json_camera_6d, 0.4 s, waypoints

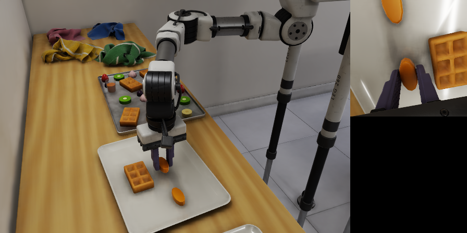R -31 120 809, 1 83 55, -92 23 -33, 26. Base. Camera 583, -2 -84 -55
{"arm": {"position": [-0.031, 0.120, 0.809], "rotation": [0.402, 0.503, -0.765, -0.916, 0.230, -0.329], "gripper": 0.026}, "base": [0.000, 0.000, 0.000]}

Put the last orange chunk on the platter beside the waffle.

{"arm": {"position": [-0.029, 0.136, 0.816], "rotation": [0.406, 0.502, -0.764, -0.914, 0.232, -0.333], "gripper": 0.032}, "base": [0.000, 0.000, 0.000]}
